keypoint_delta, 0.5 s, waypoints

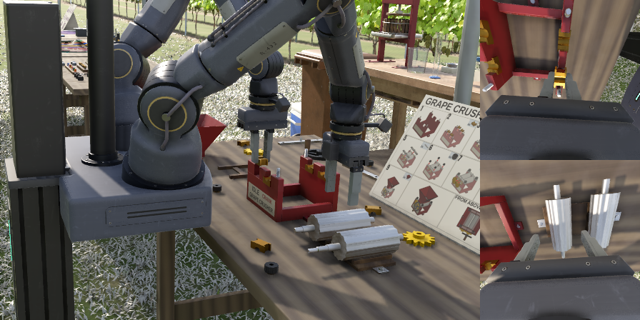R 229 411 1230, 0 100 0, 38 0 -92, 80. L 65 394 1429, 0 100 0, -92 0 -39, 20. Base. Camera 519, 1 27 96, 100 -4 0

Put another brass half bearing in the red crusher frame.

R500527499 L499503500518501509481501493 B500500500
